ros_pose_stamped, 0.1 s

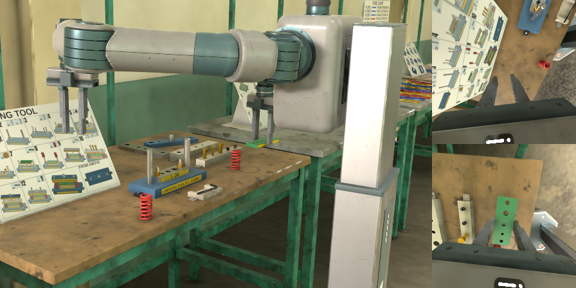R 356 -414 83, 0 0 -100, -97 23 0, 52. L 613 322 231, 0 1 -100, -96 -28 0, 37. Base. Camera -402 1490 579, 43 -87 -24, -89 -45 3
right_pose: {position: {x: 0.3565, y: -0.4140, z: 0.0832}, orientation: {x: -0.620, y: 0.785, z: 0.001, w: 0.001}}
right_gripper: {position: 0.0519}
left_pose: {position: {x: 0.6131, y: 0.3221, z: 0.2308}, orientation: {x: -0.801, y: 0.598, z: 0.001, w: 0.003}}
left_gripper: {position: 0.0366}
base: {forward: 0.0000, left: 0.0000, turn_left: 0.000}

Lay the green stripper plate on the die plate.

right_pose: {position: {x: 0.3949, y: -0.3529, z: 0.1231}, orientation: {x: -0.626, y: 0.780, z: 0.001, w: 0.001}}
right_gripper: {position: 0.0417}
left_pose: {position: {x: 0.6141, y: 0.3224, z: 0.2298}, orientation: {x: -0.801, y: 0.598, z: 0.001, w: 0.002}}
